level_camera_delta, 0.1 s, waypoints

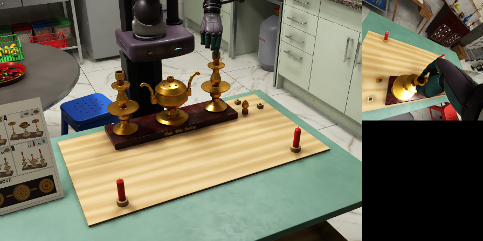R 110 548 1418, 0 100 0, -6 0 -100, 15, tips 16 25 125, 15 66 125, 6 45 69, -10 42 62, -21 40 56. Base. Camera 809, -1 50 86, 100 3 0

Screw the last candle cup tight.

R501500500500500500505t497497499i503504500m500500500r500500500l500500500 B500500500
